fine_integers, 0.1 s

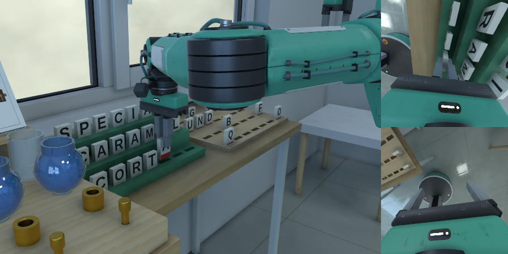R 468 -236 266, 0 0 -100, 0 -100 0, 110. L 431 509 46, 0 0 -100, 97 23 0, 11. Base. Camera -266 1002 369, 73 -60 -32, -63 -78 2
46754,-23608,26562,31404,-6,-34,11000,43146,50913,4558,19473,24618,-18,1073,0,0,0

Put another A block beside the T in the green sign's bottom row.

46747,-23592,26571,31415,-7,-34,11000,43219,50772,4246,19472,24613,-3,0,1,1,2
